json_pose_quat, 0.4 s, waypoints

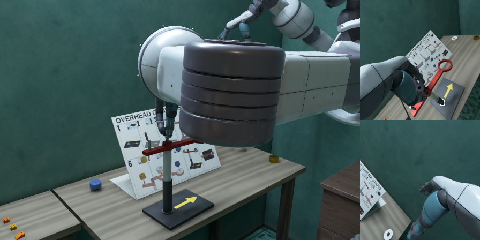R 592 -382 467, 0 0 -100, 100 0 0, 119, tips 21 -14 152, 34 130 154, 9 130 155. L 543 249 299, 0 0 -100, -70 71 0, 24, tips 22 -33 153, 34 -75 155, 8 -79 154. Camera 33 1043 627, 48 -82 -31, -86 -51 1
{"right": {"position": [0.592, -0.382, 0.467], "rotation": [0.001, -0.707, -0.707, -0.001], "gripper": 0.119, "thumb": [0.021, -0.014, 0.152], "index": [0.034, 0.130, 0.154], "middle": [0.009, 0.130, 0.155]}, "left": {"position": [0.543, 0.249, 0.299], "rotation": [0.002, 0.380, -0.925, -0.002], "gripper": 0.024, "thumb": [0.022, -0.033, 0.153], "index": [0.034, -0.075, 0.155], "middle": [0.008, -0.079, 0.154]}}

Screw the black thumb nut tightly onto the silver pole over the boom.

{"right": {"position": [0.592, -0.382, 0.468], "rotation": [0.000, -0.707, -0.707, 0.000], "index": [0.033, 0.130, 0.154], "middle": [0.008, 0.130, 0.155]}, "left": {"position": [0.542, 0.245, 0.292], "gripper": 0.010, "thumb": [0.024, -0.056, 0.147], "index": [0.032, -0.063, 0.151], "middle": [0.008, -0.068, 0.150]}}
